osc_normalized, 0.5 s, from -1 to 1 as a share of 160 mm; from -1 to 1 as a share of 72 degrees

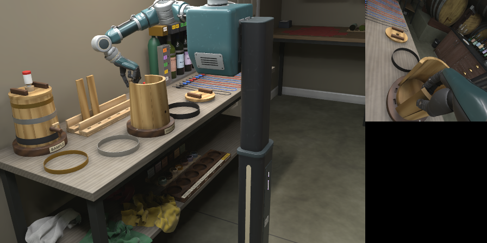R 503 -56 213, 2 -5 -100, -70 -71 2, 6, tips 20 33 126, 24 57 126, 7 51 122, -10 43 56, -22 42 50. Base. Camera -526 1222 676, 48 -79 -37, -86 -50 -4

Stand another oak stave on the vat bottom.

[-0.001, 0.000, -0.014, 0.001, -0.003, 0.000, 0.88, 0.002, -0.111, 0.031, 0.006, 0.035, 0.011, 0.006, 0.042, 0.021, 0.000, 0.000, 0.000, 0.000, 0.000, 0.000, 0.000, 0.000, 0.000]
